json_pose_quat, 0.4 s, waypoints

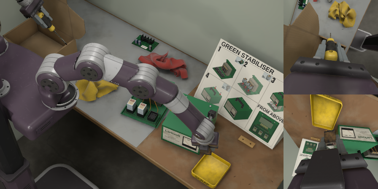R 361 -626 961, 36 3 -93, -43 89 -14, 34. L 378 254 1100, 29 -41 -87, -95 -22 -21, 33. Base. Camera -496 -1006 2313, 51 41 -76, 63 -78 0
{"right": {"position": [0.361, -0.626, 0.961], "rotation": [0.181, -0.229, 0.956, -0.028], "gripper": 0.034}, "left": {"position": [0.378, 0.254, 1.100], "rotation": [0.067, 0.741, -0.619, 0.251], "gripper": 0.033}, "base": [0.000, 0.000, 0.000]}

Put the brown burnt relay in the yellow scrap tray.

{"right": {"position": [0.357, -0.658, 0.929], "rotation": [0.248, -0.011, 0.969, -0.013], "gripper": 0.000}, "left": {"rotation": [0.068, 0.741, -0.619, 0.251], "gripper": 0.000}}
